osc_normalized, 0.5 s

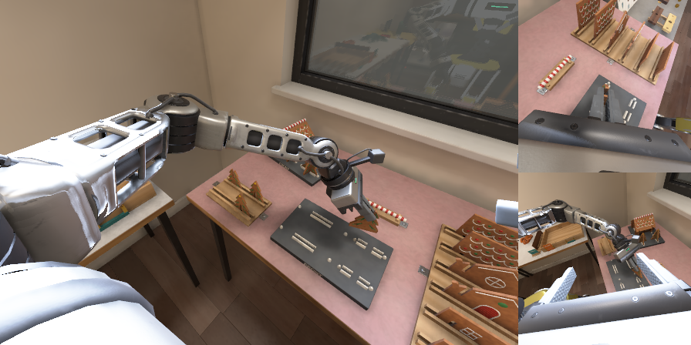R 371 -106 416, 27 83 -49, 94 -33 -4, 110. L 516 -24 144, 14 -69 -71, -98 -20 0, 5. Base. Camera 112 43 565, 63 38 -68, 51 -86 0

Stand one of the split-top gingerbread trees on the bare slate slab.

[0.000, 0.000, 0.000, 0.000, 0.000, 0.000, -1.00, 0.002, -0.217, -0.239, -0.005, -0.002, -0.506, 1.00, 0.000, 0.000, 0.000]
